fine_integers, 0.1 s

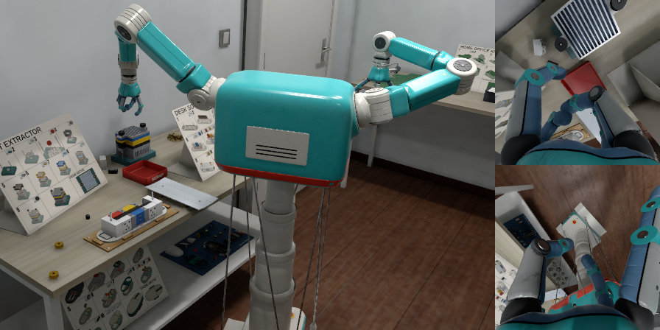R 354 -273 359, 0 0 -100, -100 0 0, 19, tips 0 -16 123, 93 0 111, 0 16 123, -96 0 108. L 215 653 243, 13 9 -99, 98 -13 12, 0, tips 0 -18 98, 28 0 124, 0 -19 87, -28 0 123. Base. Camera -1555 -253 912, 89 21 -41, 25 -97 4
35366,-27287,35895,22249,-22165,30,1879,0,-1610,12311,9312,0,11129,0,1609,12304,-9630,0,10831,21514,65304,24297,23375,20538,2402,0,0,-1752,9849,2766,0,12355,0,-1912,8719,-2832,0,12299,0,0,0

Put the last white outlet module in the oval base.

35360,-27285,35909,22241,-22172,33,1888,0,-1617,12310,9640,0,10812,0,1586,12308,-9589,0,10877,20926,65623,23801,23077,20820,2473,0,0,-2181,9017,2778,0,12350,0,-1928,9077,-2844,0,12293,-1,0,1
